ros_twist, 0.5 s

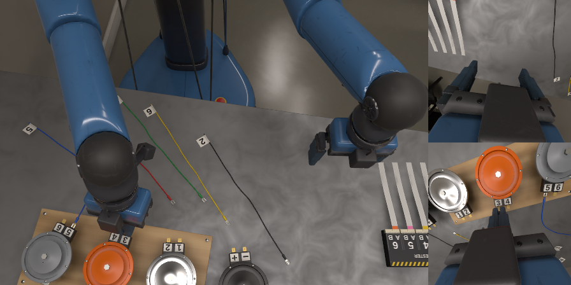R 674 -23 73, 26 -6 -96, -23 -97 0, 4. L 542 367 114, 0 0 -100, 0 -100 0, 94. Camera 774 140 775, -36 -1 -93, -3 100 0

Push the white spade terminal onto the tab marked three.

right_twist: {linear: {x: 0.017, y: -0.003, z: -0.012}, angular: {x: 0.00, y: 0.00, z: 0.00}}
right_gripper: {position: 0.004}
left_twist: {linear: {x: 0.000, y: 0.000, z: 0.000}, angular: {x: 0.00, y: 0.00, z: 0.00}}
left_gripper: {position: 0.094}
